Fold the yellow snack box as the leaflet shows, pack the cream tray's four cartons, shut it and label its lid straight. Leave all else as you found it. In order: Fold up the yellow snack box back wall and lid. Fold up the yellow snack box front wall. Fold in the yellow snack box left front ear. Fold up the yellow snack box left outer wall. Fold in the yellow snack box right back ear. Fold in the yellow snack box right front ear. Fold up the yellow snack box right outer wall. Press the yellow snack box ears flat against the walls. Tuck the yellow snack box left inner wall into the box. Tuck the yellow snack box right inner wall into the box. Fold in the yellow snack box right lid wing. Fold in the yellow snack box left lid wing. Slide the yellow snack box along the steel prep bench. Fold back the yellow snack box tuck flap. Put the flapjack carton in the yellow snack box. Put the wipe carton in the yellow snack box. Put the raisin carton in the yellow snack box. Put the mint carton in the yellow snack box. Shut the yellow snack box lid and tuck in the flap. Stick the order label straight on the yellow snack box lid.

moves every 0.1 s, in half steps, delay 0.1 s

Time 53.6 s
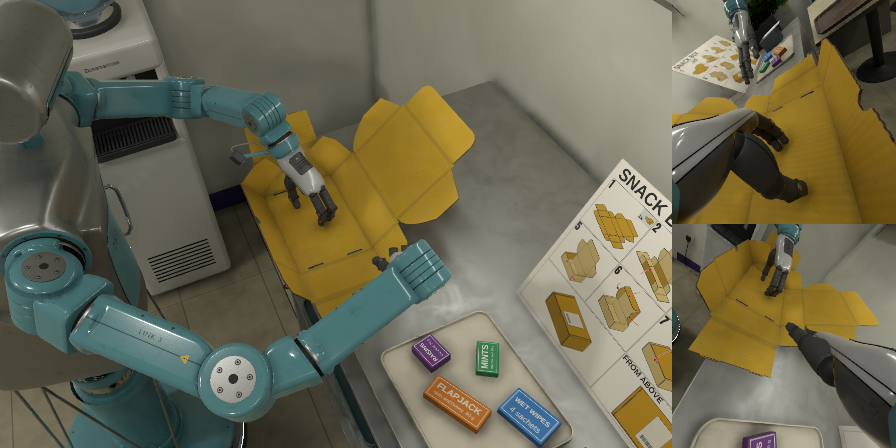C547 R512720409499600495502505600029t556604574i527644596m504653602e454679352 L468729476501600500425501566058t514492624i521418625m504420625e400699541

R537566524
R524558530
R514546535t499500500
R502528540
R492512538
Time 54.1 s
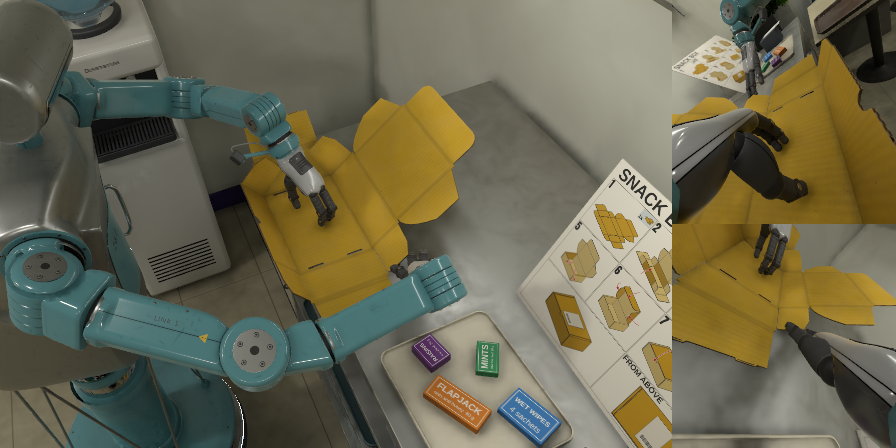C547 R518734416499600497503503600030t557603574i527644596m504653602e457684365 L468729476501600500425501566058t514492624i521418625m504420625e400699541

R479488515494496498500
R469468490488490499500e496482464
R465456484484486501500i501500500e498472468
R466452494484486501500t501500500e501470482
R467450508482486499500t501500500
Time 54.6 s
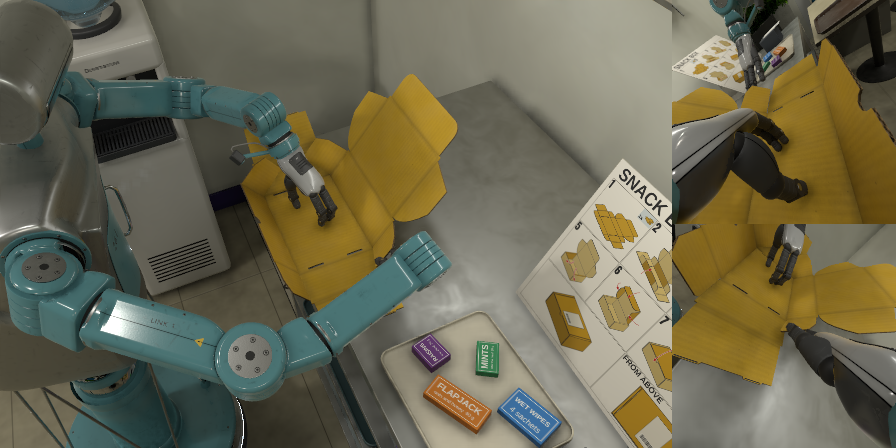C547 R511728417501599488496512599029t555604574i526643597m504653602e457682361 L468729476501600500425501566058t514492624i521418625m504420625e400699541

R469450518480486495500i501500500
R470454530481486491500t499500500
R470460540481486487500t501500500
R469468548483488485500t499500500
R471478542489492487500
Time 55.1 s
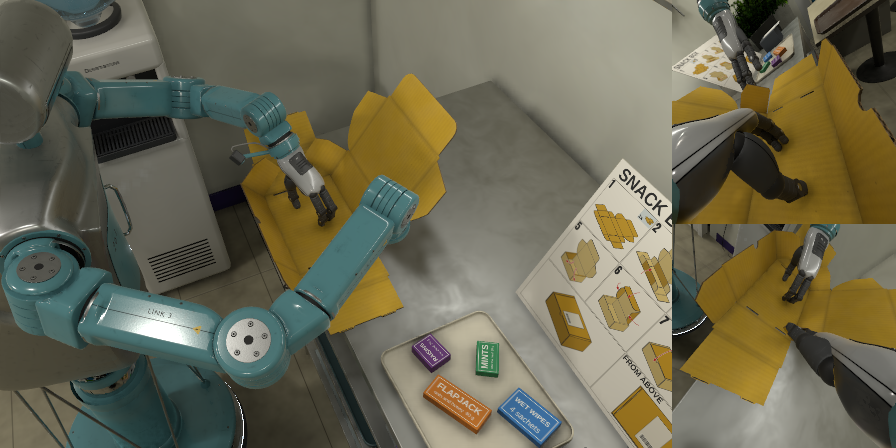C547 R503715423512595471486530594029t556604574i526643598m504653602e458675362 L468729476501600500425501566058t514492624i521418625m504420625e400699541

R481500491500494500500
R490520429509494515500
R488532397515494521500m501502498
R478532394517496519500m501501499
R464530402517498513500e448512405
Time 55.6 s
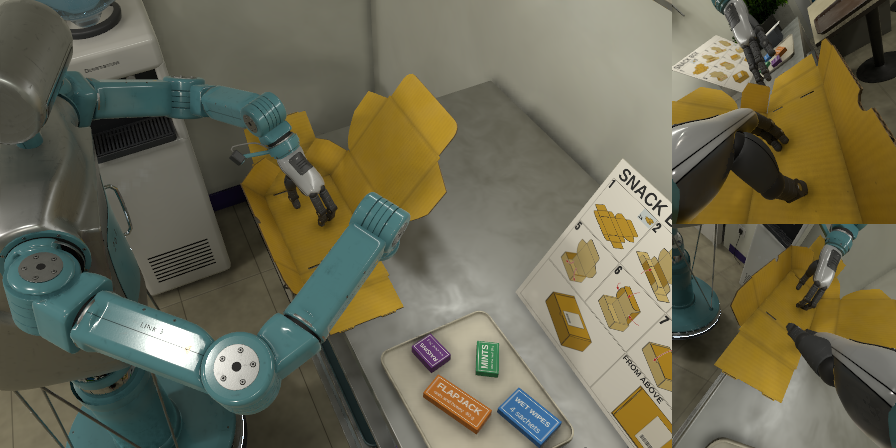C547 R497717412508597476480526595029t555604574i527643597m504654602e455677354 L468729476501600500425501566058t514492624i521418625m504420625e400699541

R454530405517498509500e436504400
R443532414520500507500e424500401
R434536426522502505500e415494409
R421542447522502505500e413486419
R412546469522502505500
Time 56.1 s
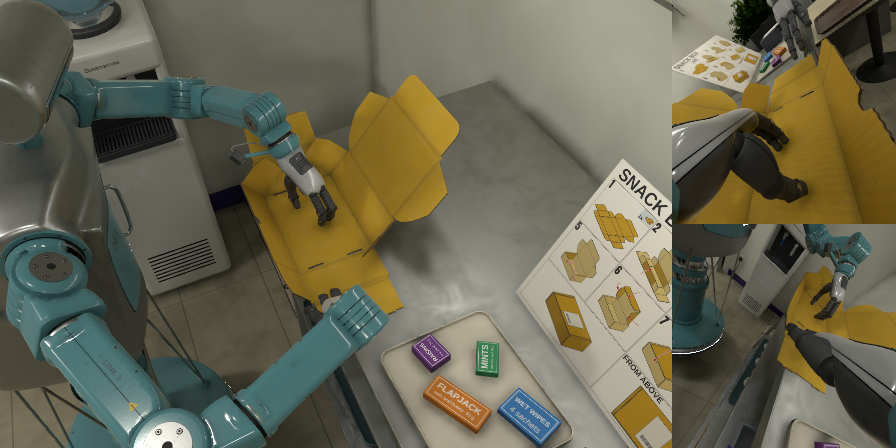C547 R482726390502600494478507597029t555604574i527643597m505654602e437678328 L468729476500600500425501566058t514492624i521418625m504420625e400699541

R411550487520504507500
R418546501518504507500
R444530527512502505500
R475512551
R503496554498500500500
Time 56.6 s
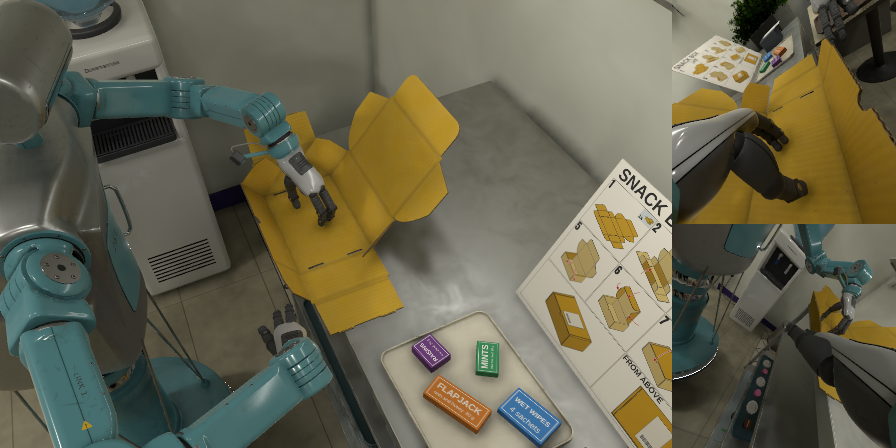C547 R462735391499600508481492598029t555604574i527643597m505654602e421673316 L468729476501600500425501566058t514492624i521418625m504420625e400699541

R523482544494500500500
R538470528490500499500
R547464519486500497500
R545462521480498495500m499500500
R542460529474494494500
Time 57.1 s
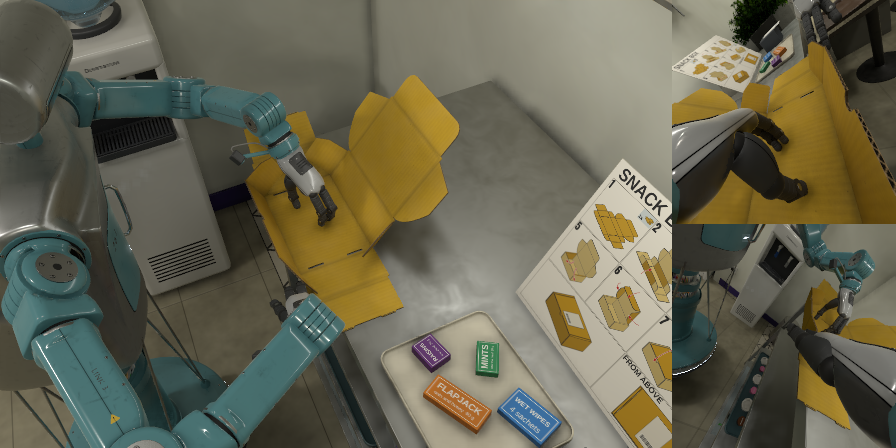C547 R469729400500600499480501598029t555604574i527643597m506653602e430678322 L468729476501600500425501566058t514492624i521418625m504420625e400699541

R538460536472494494500e565500558
R531462544474494494500m498501499
R523466547474494494500
R515468553476496495500
R505474556478498495500m498502498
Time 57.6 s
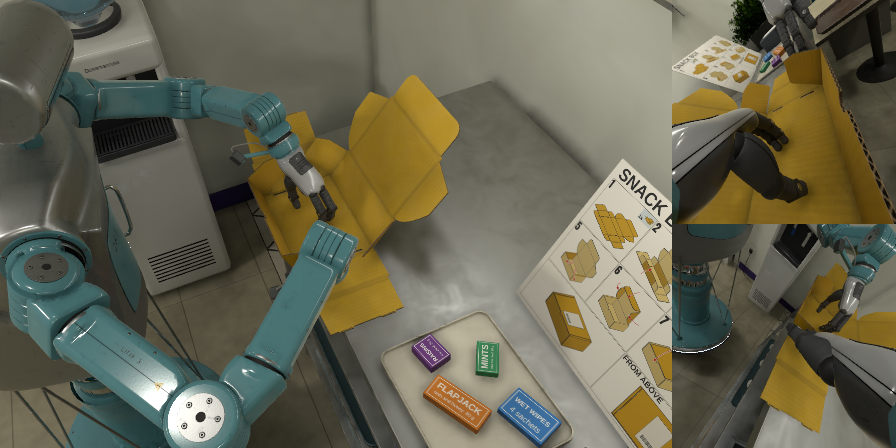C547 R476719409506597476475525594029t555604574i527643597m505652603e446678338 L468729476501600500425501566058t514492624i521418625m504420625e400699541

R492478558482500495500
R483482557486500495500
R479488547490500497500m499502497
R500504498502500502500m501500500
R525522445516500505500i500502498
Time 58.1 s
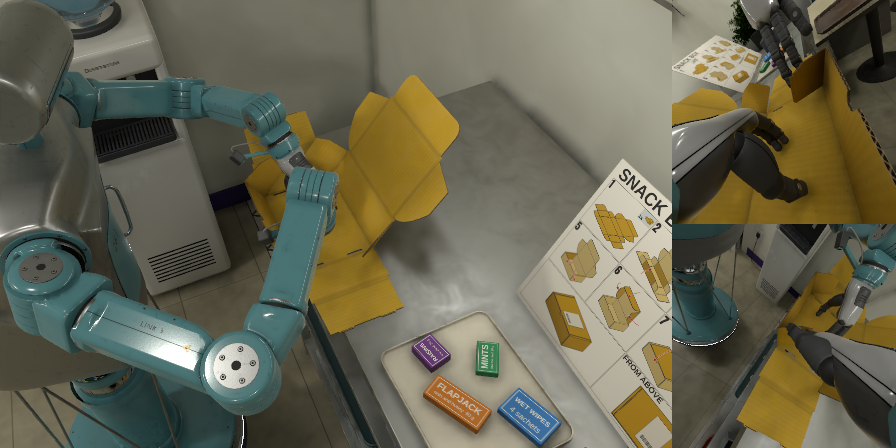C547 R473713422510592463476538589029t555604574i527642598m503654601e455676353 L468729476501600500425501566058t514492624i521418625m504420625e400699541

R523536417526502508500m501499501
R503544418532504508500
R482544435532510506500i500499500e422502403
R467542450532518504500i500499501
R456536465530522504500
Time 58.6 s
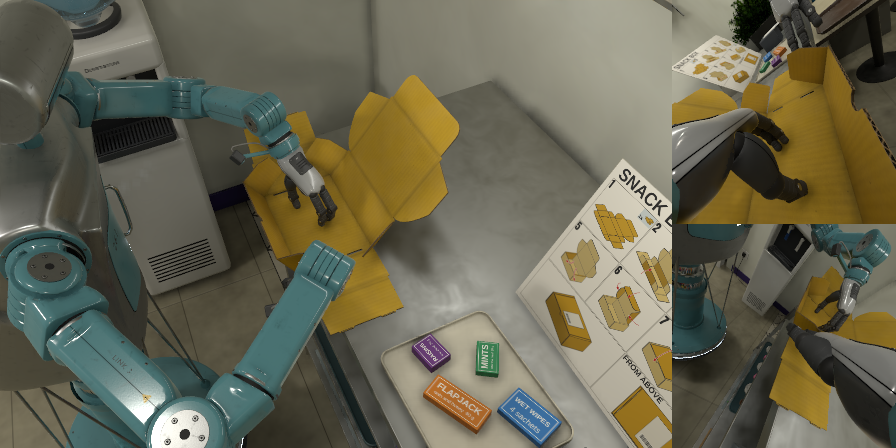C547 R473723404504599487480514597029t555604574i527643597m504653602e441679333 L468729476501600500425501566058t514492624i521418625m504420625e400699541

R453534475528524502500
R451532481526526502500
R449534481528526502500
R451538483528526502500
R455548485526526502500
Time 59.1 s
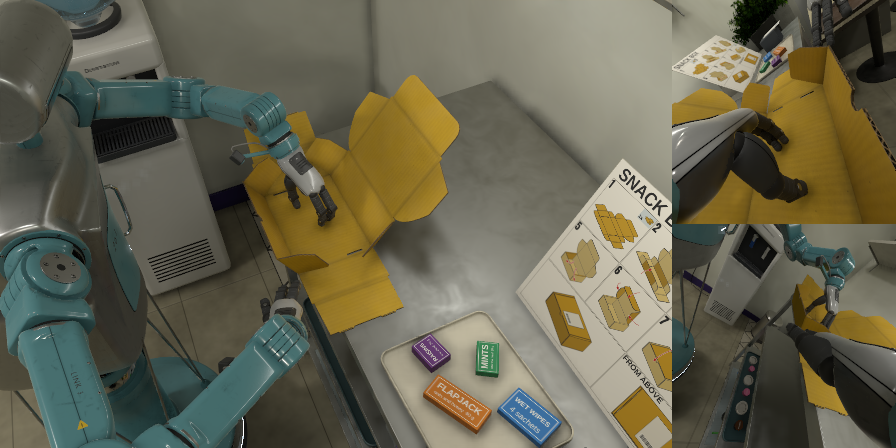C547 R460732399502599512502488599029t555604574i527643597m504654602e421671316 L468729476501600500425501566058t514492624i521418625m504420625e400699541

R470572498520520501500
R491590509512512501500
R515578523
R532552530502502500500
R544524531
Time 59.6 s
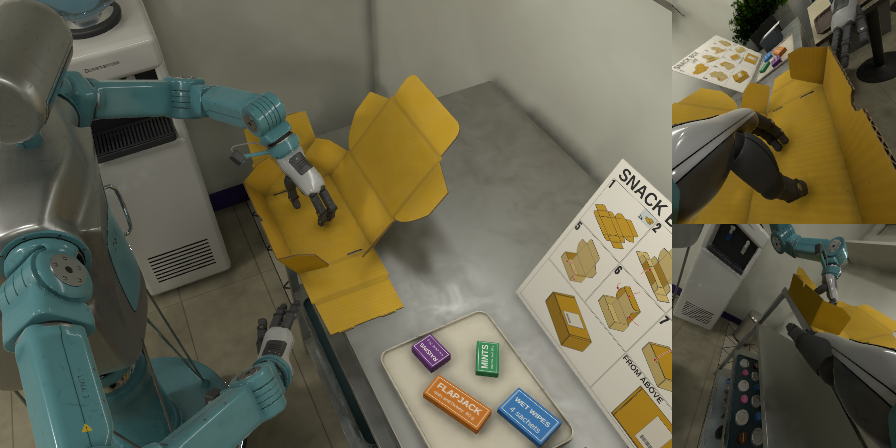C547 R456749401504597524515476596029t555604574i527643597m504654602e417673314 L468729476501600500425501566058t514492624i521418625m504420625e400699541

R546504527
R539478514502496500500
R530458502504492500500
R530448498504490498500
R532448502504488500500
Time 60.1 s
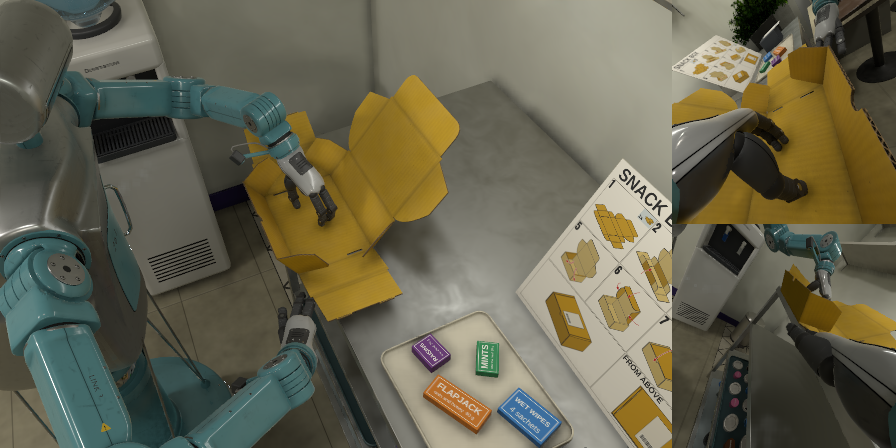C547 R465745405503597526511474596029t555604574i527643597m505653603e422679318 L468729476501600500425501566058t514492624i521418625m504420625e400699541

R535450510502486500500
R537452516500482500500e531504520
R538456526498482500500
R538462534494480502500i499502498m499502497
R536466542490480501500i499502497m499503496
